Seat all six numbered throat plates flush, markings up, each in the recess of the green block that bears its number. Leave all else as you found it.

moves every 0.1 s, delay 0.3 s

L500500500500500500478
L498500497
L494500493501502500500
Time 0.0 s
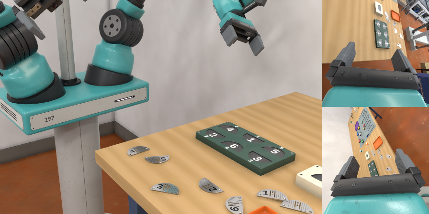C522 R452526414559544432426563476094 L558563513518549414414465463094

L488500486503504500500
L481500477505505500500
L475501470505506500500
L472500467506507500500
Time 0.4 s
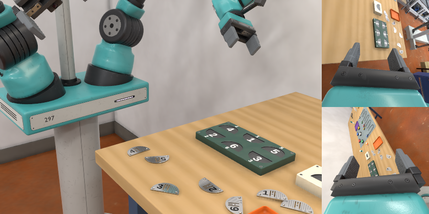C522 R452526414559544432426562476094 L555563510515550415413466464072

L471500465506506499500
L471500465505506498500
L471501466505506497500
L471500466505505496500
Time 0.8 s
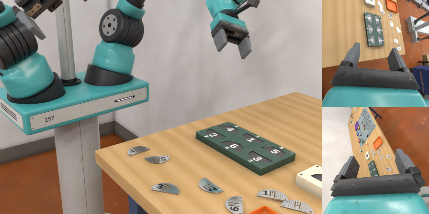C522 R452526414559544432426562476094 L544563496508557418410469470072

L470503465505505496500
L470507466505504497500
L471515466506503497500
L471523466506503497500
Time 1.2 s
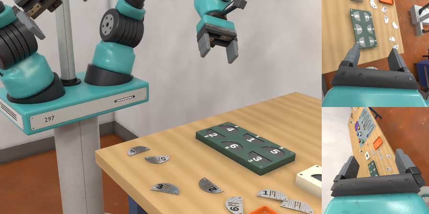C522 R452526414559544432426562476094 L532563481504563423406476475072

L471529465506503496500
L471531466506502496500
L471531466505502496500
L471531466504502495500
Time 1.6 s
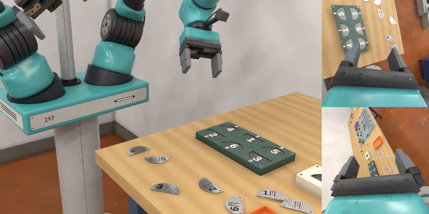C522 R452526414559544432426562476094 L519573466504570429404483478072

L470530466503501494500
L470530466502500494500
L472529468501500494500
L475527470500500495500
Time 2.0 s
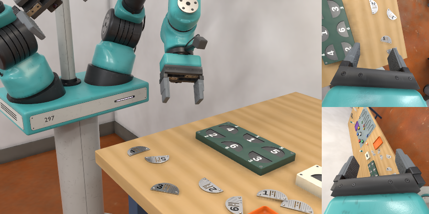C522 R452526414559544432426562476094 L507586451507575434403491480072

L479521477500500496500
L486515485499500497500
L493507492
hold
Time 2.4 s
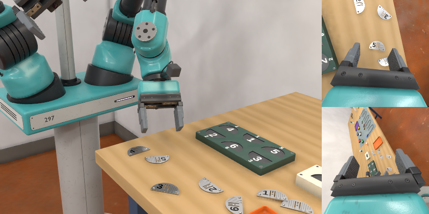C522 R452526414559544432426562476094 L496598438512575435402499480072

L500500499
hold
hold
L501501500
L502503499500501500500
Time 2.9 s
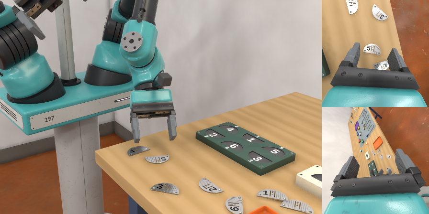C522 R452526414559544432426563476094 L494600436513574434402500480072

L502507497500502500500
L502510497500502500500
L502513497500502500500
L502515498500502500500
L501514498
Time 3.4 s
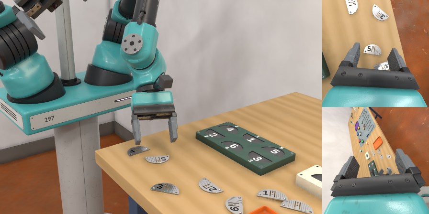C522 R452526414559544432426563476094 L495602435512574434402500481072

L501511499
L500508500
L500505500
hold
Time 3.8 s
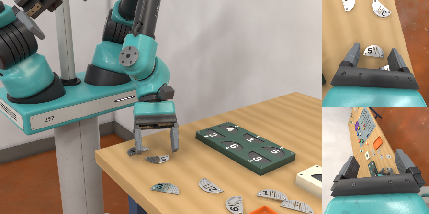C522 R452526414559544432426562476094 L496608434511574434401500484072

hold
L500502500
L500501500501500501474
L500500500
